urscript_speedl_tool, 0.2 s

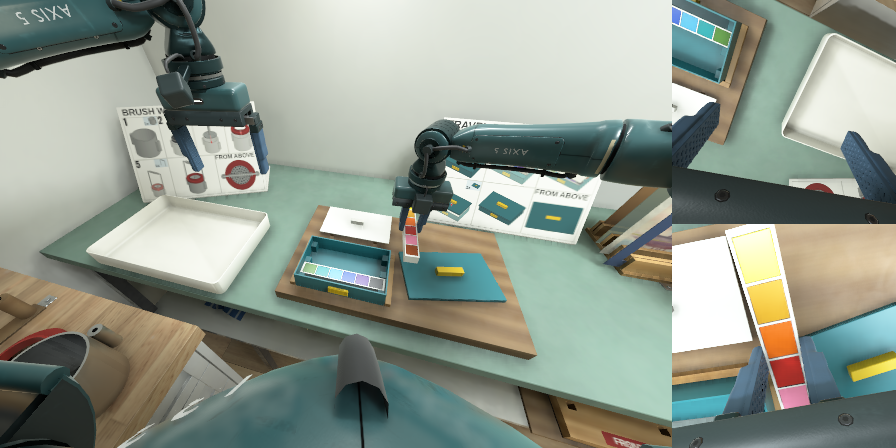R 179 372 390, 1 100 3, 98 0 -19, 29. L -186 192 358, 0 100 0, -100 0 8, 110. Base. Camera 480, 0 68 73, 100 0 0

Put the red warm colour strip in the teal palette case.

speedl(in_tool([-0.076, -0.140, -0.001, 0.03, 0.01, -1.48]), a=5) # right
rq_move(210) # right
speedl(in_tool([0.000, 0.000, 0.000, 0.00, 0.00, 0.00]), a=5) # left
rq_move(0) # left
set_base([0.000, 0.000, 0.00])
